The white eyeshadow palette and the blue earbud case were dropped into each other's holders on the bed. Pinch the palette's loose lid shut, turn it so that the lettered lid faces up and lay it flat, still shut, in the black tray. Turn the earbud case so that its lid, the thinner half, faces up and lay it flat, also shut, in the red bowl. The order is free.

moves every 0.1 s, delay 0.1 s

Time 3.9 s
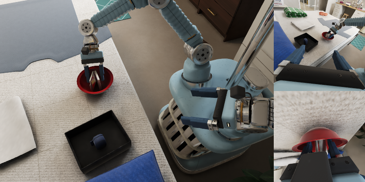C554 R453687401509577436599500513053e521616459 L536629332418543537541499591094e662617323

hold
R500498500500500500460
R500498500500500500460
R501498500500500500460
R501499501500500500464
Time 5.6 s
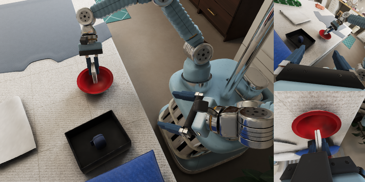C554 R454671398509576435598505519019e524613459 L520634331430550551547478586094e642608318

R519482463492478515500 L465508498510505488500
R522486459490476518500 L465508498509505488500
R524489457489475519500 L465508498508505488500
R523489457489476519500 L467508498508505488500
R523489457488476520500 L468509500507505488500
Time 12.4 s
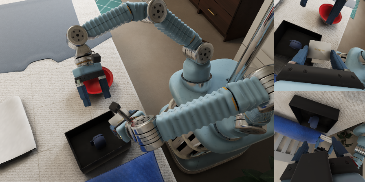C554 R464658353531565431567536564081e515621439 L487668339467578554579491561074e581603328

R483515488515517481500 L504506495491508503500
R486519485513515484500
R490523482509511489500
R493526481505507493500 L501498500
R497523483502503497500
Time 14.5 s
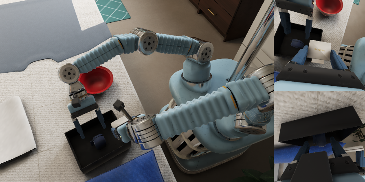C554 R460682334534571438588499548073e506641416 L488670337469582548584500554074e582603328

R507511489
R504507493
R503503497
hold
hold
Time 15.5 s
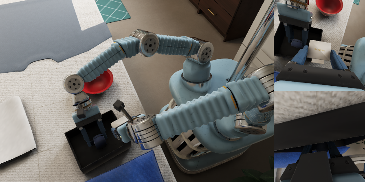C554 R463687329533571438588500547051e507641414 L488670337469582548584500554074e582603328

R501498500499500500490
R501498501499500500490
hold
hold
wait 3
R500490500
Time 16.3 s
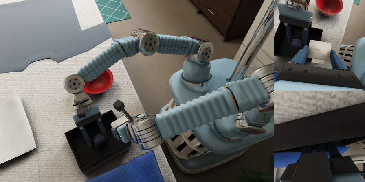C554 R463687329534571438588500547051e507641415 L488670337469582548584500554074e582603328

R501481501
R501467503501500501500
R501459507501499503500
R500457515503498509500
R498463525506497515500
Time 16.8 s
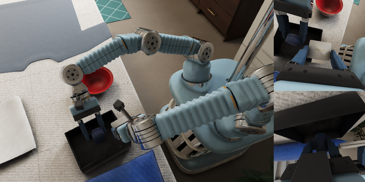C554 R463675330532572439588502548051e508639414 L488670337469582548584500554074e582603328

R496473536509495522500
R494485546512493526500 L500498500
R492494552515491529500 L496500499
R491498554517491530500 L491501498
R491501554519490529500 L484503496
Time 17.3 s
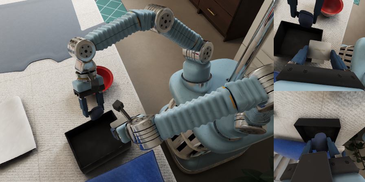C554 R460666350504589455576526560051e519620424 L487671336469582548584500554074e581603328

R491503553520490528500 L479504495
R491506553522489526500 L475506494
R491507554523489525500 L474506493499501501500
R491508555525490524500 L473506493
R492508554526491522500 L473506493
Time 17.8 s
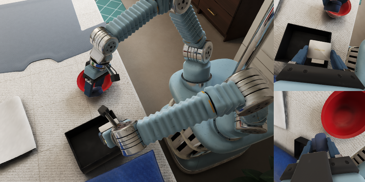C554 R455669376467593485549530581051e535606435 L476674333470582548585500553074e570608329

R492507550526491520500 L474506493
R493506545524493517500 L477505494
R495503534519495513500 L483503496
R498501522513497508500 L489501498
R499500513508498505500 L495500498
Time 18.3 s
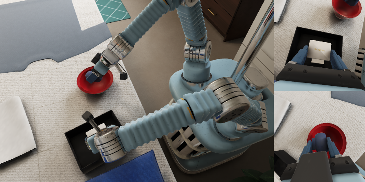C554 R452673398442580512532509594051e544601440 L465677330470582548585500553074e558617328

R499500507 L497499499
R500499503502500501500
hold
L501499500
hold
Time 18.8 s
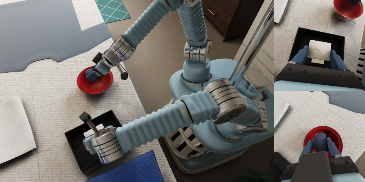C554 R451673400439578516531504595051e545601440 L463677330469582548585500553074e556618328

hold
R501507500 L501506500
R501517500 L501514500
R501526500 L501523499
R501529500 L501527499
R501527500e491505491 L501526500
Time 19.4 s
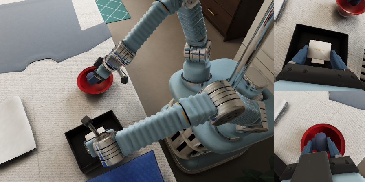C554 R451681400439578516531504595051e544602438 L463684330470582548585500553074e556619328

R501522500 L501521501
R501514500 L500513500
R501507500 L501507500
R501502500 L500502500
R501501500500500500515 L501500501500500500517
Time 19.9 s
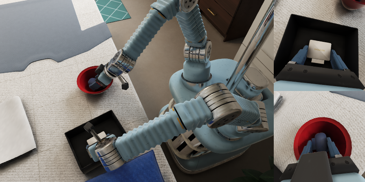C554 R451689400439577517531504595051e541603434 L463693330469582548585501553074e554621327

hold
hold
hold
R501498501499500500500
hold
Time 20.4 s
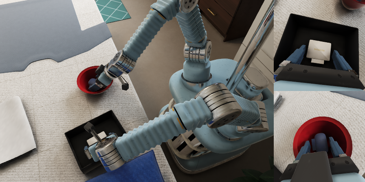C554 R451690400439578517531504595066e541603434 L463693330469582548585500553091e554621327

hold
R500499500
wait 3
R501496500 L501494500500500500503
R501493500 L501490499
R501487500 L502484499
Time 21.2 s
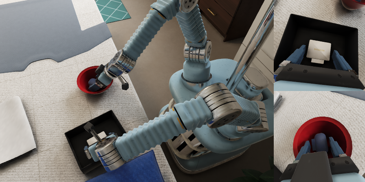C554 R451689400439578516531505595066e541603434 L463692330470582548585500553091e554621327

R502483501 L503479498
R505476501 L507473498
R510471502500500500510 L510469498
R516465502 L515465498
R520462503500500500526 L517463497
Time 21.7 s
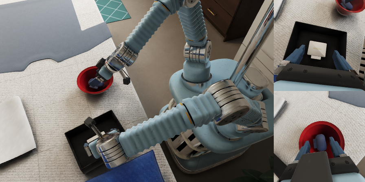C554 R454679400439578516531505595075e544601439 L466681329469582548585500553094e558617327

R522462504 L518464497
R522465504 L517468497e514489503
R518474503 L513476499
R512482502 L509483500
R506490501 L505491500
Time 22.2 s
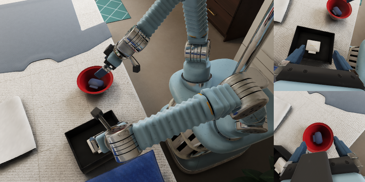C554 R464664402439578516531505595094e552598449 L474666327469582548585501553094e566611328

R504493500 L503493500
hold
hold
R501498501
hold
hold
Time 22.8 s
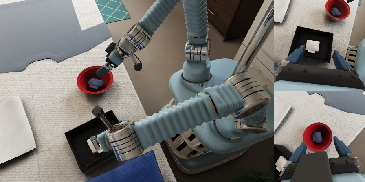C554 R465662402439578516531505595094e553598451 L475665327470582548585500553094e567610328

hold
R500499500
hold
hold
hold
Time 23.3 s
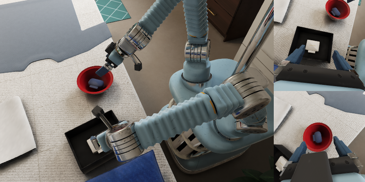C554 R465662402439578516531505595094e553598451 L475665327470582548585500553094e567610328

hold
hold
